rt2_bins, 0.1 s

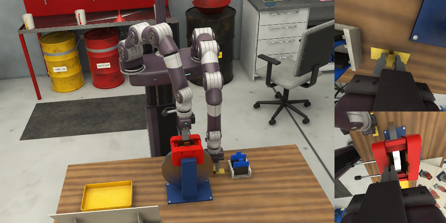R 449 -25 308, 0 0 -100, 99 -16 0, 5. L 397 134 23, 1 0 -100, -16 -99 0, 29. Base. Camera 1743 -353 1311, -83 16 -54, 23 97 -6

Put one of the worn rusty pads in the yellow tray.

0 128 128 132 128 128 128 255 128 128 131 128 128 128 178 128 128 128
